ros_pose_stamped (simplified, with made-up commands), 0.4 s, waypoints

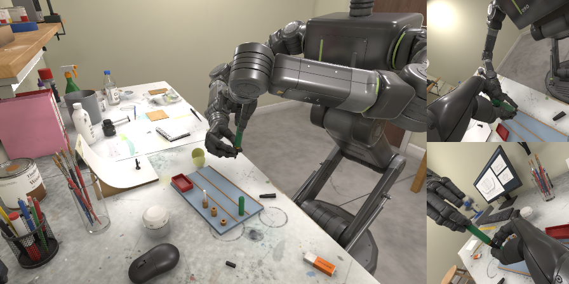R 508 -8 141, -8 97 -22, 100 9 2, 6, tips 15 35 124, 23 57 125, 7 55 125, -10 43 56, -22 42 51. L 510 21 231, -3 -24 -97, 60 77 -21, 8, tips 15 -35 124, 24 -57 125, 6 -58 126, -10 -42 58, -22 -41 53. Base. Camera 898 478 511, -48 -73 -48, -82 57 -4
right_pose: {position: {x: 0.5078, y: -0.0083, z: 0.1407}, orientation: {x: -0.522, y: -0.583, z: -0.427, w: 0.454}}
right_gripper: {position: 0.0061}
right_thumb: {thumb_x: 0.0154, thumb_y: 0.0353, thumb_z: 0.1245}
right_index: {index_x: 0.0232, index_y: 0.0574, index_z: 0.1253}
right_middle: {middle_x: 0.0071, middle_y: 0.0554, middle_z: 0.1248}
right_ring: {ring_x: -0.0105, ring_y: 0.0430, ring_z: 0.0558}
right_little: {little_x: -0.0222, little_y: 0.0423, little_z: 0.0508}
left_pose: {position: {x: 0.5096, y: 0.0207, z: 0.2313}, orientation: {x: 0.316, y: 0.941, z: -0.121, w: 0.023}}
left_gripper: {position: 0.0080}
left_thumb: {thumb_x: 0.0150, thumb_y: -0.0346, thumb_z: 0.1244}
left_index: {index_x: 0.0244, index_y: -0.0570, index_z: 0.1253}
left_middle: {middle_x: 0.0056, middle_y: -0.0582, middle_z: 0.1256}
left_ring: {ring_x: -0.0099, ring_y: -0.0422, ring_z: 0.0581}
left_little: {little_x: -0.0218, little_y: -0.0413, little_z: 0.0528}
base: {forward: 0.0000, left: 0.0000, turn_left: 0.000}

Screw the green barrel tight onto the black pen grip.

right_pose: {position: {x: 0.5074, y: -0.0085, z: 0.1414}, orientation: {x: -0.521, y: -0.583, z: -0.427, w: 0.454}}
right_gripper: {position: 0.0000}
right_thumb: {thumb_x: 0.0153, thumb_y: 0.0524, thumb_z: 0.1185}
right_index: {index_x: 0.0220, index_y: 0.0505, index_z: 0.1224}
right_middle: {middle_x: 0.0060, middle_y: 0.0468, middle_z: 0.1204}
right_ring: {ring_x: -0.0107, ring_y: 0.0432, ring_z: 0.0556}
right_little: {little_x: -0.0218, little_y: 0.0423, little_z: 0.0506}
left_pose: {position: {x: 0.5089, y: 0.0193, z: 0.2323}, orientation: {x: 0.427, y: 0.896, z: -0.115, w: 0.034}}
left_gripper: {position: 0.0061}
left_thumb: {thumb_x: 0.0149, thumb_y: -0.0346, thumb_z: 0.1244}
left_index: {index_x: 0.0244, index_y: -0.0571, index_z: 0.1254}
left_middle: {middle_x: 0.0056, middle_y: -0.0583, middle_z: 0.1256}
left_ring: {ring_x: -0.0100, ring_y: -0.0424, ring_z: 0.0580}
left_little: {little_x: -0.0211, little_y: -0.0404, little_z: 0.0534}
base: {forward: 0.0000, left: 0.0001, turn_left: 0.000}
